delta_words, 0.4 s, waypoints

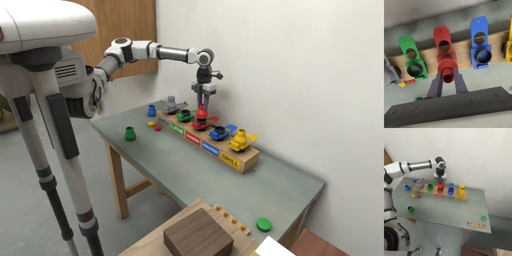R 64 449 1000, 0 100 0, 70 0 -72, 26. Base. Camera 640, 2 49 87, 100 -3 0

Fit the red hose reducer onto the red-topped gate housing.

R down 3 tipaway 0 close 12 B500500500
